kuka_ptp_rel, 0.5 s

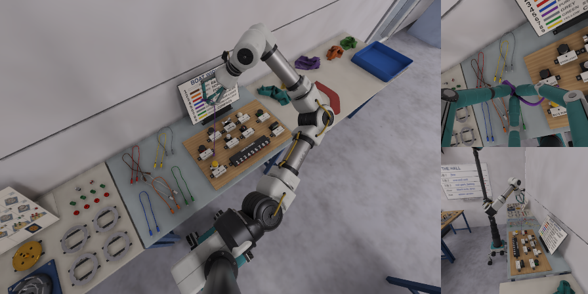R joints 122 72 -82 97 -72 96 -4, 492 -314 526, 41 28 -87, -71 -50 -50, 7, tips 0 -12 199, 8 4 199, -7 4 199. Torso joints 448. Base. Camera 31 -49 1102, 38 -27 -89, -59 -81 0

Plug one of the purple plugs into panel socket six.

GRIP(0.0)
